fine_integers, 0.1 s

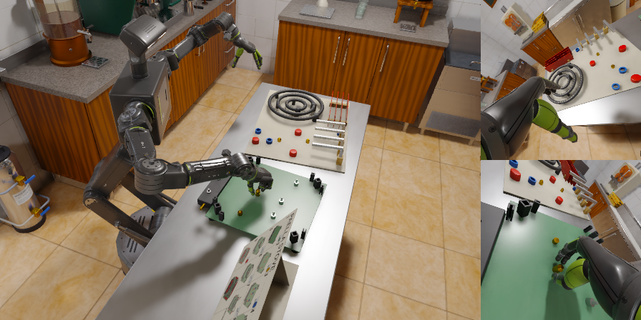R 494 -308 949, 0 0 -100, 76 64 0, 26, tips 15 26 125, 24 67 125, 6 67 125, -10 40 66, -21 39 60. L 437 275 1168, 0 0 -100, -100 0 0, 96, tips 15 12 123, 21 -106 124, 4 -106 125, -13 -107 122, -28 -104 102. Base. Camera 426 -1293 1948, 0 76 -65, 100 3 3
49447,-30765,94924,-13232,-28470,-56,2557,1521,2629,12471,2352,6663,12536,622,6709,12503,-995,3996,6575,-2148,3882,5982,43702,27500,116837,-22199,22198,-24,9600,1502,1195,12310,2111,-10564,12424,402,-10617,12530,-1256,-10691,12153,-2815,-10435,10223,0,0,0

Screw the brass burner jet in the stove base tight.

49464,-30746,94915,-13233,-28467,-56,1883,1521,3229,12471,2352,6163,12536,622,6309,12503,-999,3984,6511,-2122,3884,5998,43692,27508,116836,-22193,22194,-10,9600,1500,1195,12310,2112,-10563,12425,402,-10616,12531,-1257,-10692,12153,-2816,-10435,10224,0,-10,-1
